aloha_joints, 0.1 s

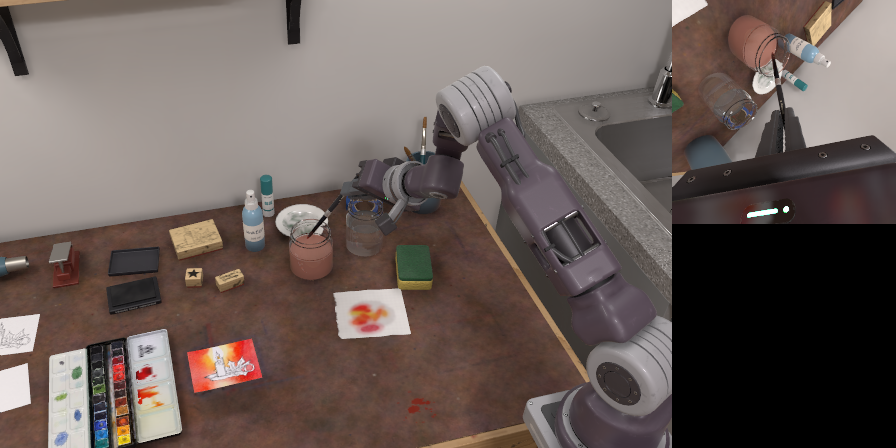R joints -25 53 -28 98 134 37 -86, 691 160 192, 75 33 -58, 9 81 58, 6. Camera -277 442 973, 74 -19 -65, -25 -97 0
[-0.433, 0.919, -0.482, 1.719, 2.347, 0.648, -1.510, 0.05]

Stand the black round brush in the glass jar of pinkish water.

[-0.467, 1.016, -0.504, 1.708, 2.457, 0.702, -1.562, 0.00]
